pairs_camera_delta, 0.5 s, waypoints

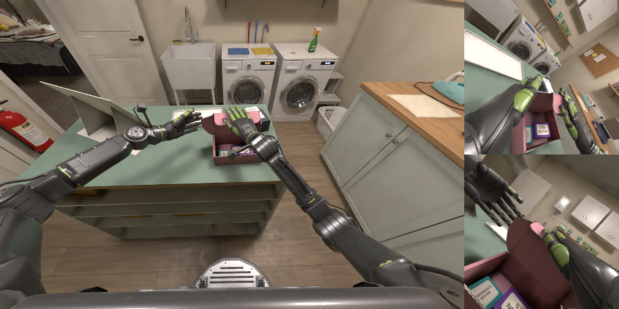R 15 -93 670, -21 9 97, -33 -94 1, 30, tips 55 104 74, 27 144 95, 4 154 101, -18 146 96, -40 125 82. L -120 -109 604, 99 10 7, 0 58 -81, 29, tips 55 -104 74, 27 -143 97, 5 -153 102, -18 -145 98, -40 -123 85. Base. Head -1 49. Camera 1411, 0 -66 -75

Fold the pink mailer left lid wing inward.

R: position x=+1 y=+7 z=+9 rotation rx=-2.1 ry=+0.6 rz=-0.6 grip=-1 thumb thumb_x=+3 thumb_y=-2 thumb_z=+2 index index_x=+2 index_y=-4 index_z=+4 middle middle_x=+0 middle_y=-1 middle_z=+1 ring ring_x=+0 ring_y=-2 ring_z=+2 little little_x=-1 little_y=-5 little_z=+6 | L: position x=+20 y=+37 z=-30 rotation rx=-0.1 ry=-0.4 rz=+0.3 grip=-1 thumb thumb_x=-1 thumb_y=+0 thumb_z=+0 index index_x=+0 index_y=+1 index_z=+0 ring ring_x=+0 ring_y=-2 ring_z=-2 little little_x=+0 little_y=+0 little_z=+0 | base forward=+0 left=+0 turn_left=+0.0
